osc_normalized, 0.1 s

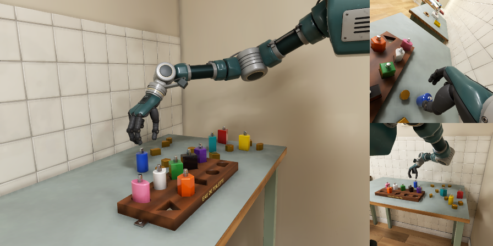R 601 94 117, 0 0 -100, 21 98 0, 50, tips 15 14 124, 23 79 125, 7 79 125, -10 40 66, -21 39 59. Base. Camera 84 750 316, 49 -85 -18, -87 -49 -3

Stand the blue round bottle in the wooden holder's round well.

[0.048, -0.015, -0.031, 0.000, 0.001, -0.022, -0.04, 0.000, 0.000, 0.000, 0.000, 0.000, 0.000, 0.000, 0.000, 0.000, 0.000, 0.000, 0.000, 0.000, 0.000, 0.000, 0.000, 0.000, 0.000]
